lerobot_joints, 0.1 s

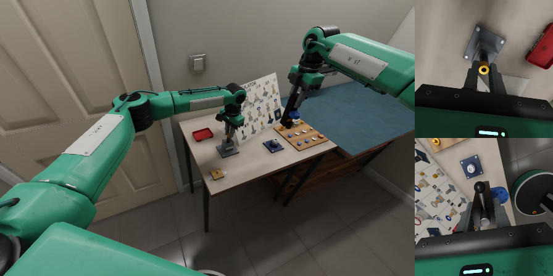R joints 103 19 -94 57 -81 97 -81, 754 -154 308, 0 0 -100, -87 -49 0, 32. L joints 86 17 -92 66 87 -86 -166, 716 77 118, 0 1 -100, 59 81 0, 19. Torso joints 678. Base. Camera 138 22 624, 70 20 -68, 27 -96 0
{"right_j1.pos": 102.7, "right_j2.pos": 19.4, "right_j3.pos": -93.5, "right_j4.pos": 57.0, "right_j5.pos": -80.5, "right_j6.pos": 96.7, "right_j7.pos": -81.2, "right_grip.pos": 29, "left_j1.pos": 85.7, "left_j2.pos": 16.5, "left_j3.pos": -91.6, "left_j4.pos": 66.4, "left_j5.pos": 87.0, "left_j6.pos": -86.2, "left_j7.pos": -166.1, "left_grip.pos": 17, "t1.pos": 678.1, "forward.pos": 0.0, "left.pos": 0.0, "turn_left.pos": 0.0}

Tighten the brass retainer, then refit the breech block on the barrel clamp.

{"right_j1.pos": 102.8, "right_j2.pos": 19.4, "right_j3.pos": -93.5, "right_j4.pos": 57.0, "right_j5.pos": -80.5, "right_j6.pos": 96.8, "right_j7.pos": -81.2, "right_grip.pos": 19, "left_j1.pos": 85.7, "left_j2.pos": 16.8, "left_j3.pos": -91.5, "left_j4.pos": 66.7, "left_j5.pos": 87.0, "left_j6.pos": -85.9, "left_j7.pos": -167.1, "left_grip.pos": 11, "t1.pos": 678.1, "forward.pos": 0.0, "left.pos": 0.0, "turn_left.pos": 0.0}
